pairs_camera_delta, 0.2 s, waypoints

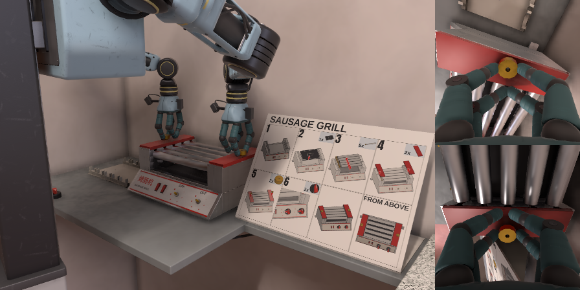R 54 11 1114, 0 97 24, 62 -19 76, 7, tips 19 -14 129, 19 9 128, -19 20 131, -19 -20 132. L -158 -33 1297, 1 97 24, 39 -23 89, 21, tips 19 19 130, 19 -18 130, -19 -6 126, -19 5 126. Base. Camera 445, -1 -97 -24

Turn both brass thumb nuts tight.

R: position x=+14 y=-2 z=+8 rotation rx=+0.2 ry=+46.3 rz=+11.5 grip=+14 thumb thumb_x=+0 thumb_y=-5 thumb_z=+1 index index_x=+0 index_y=+9 index_z=+3 middle middle_x=+0 middle_y=-3 middle_z=+0 ring ring_x=+0 ring_y=+5 ring_z=-1 | L: position x=-8 y=+2 z=-10 rotation rx=+0.2 ry=+42.9 rz=+10.7 grip=-13 thumb thumb_x=+0 thumb_y=+0 thumb_z=-1 index index_x=+0 index_y=+1 index_z=+0 middle middle_x=+0 middle_y=+1 middle_z=+0 ring ring_x=+0 ring_y=+0 ring_z=-1 | base forward=+0 left=+0 turn_left=+0.0
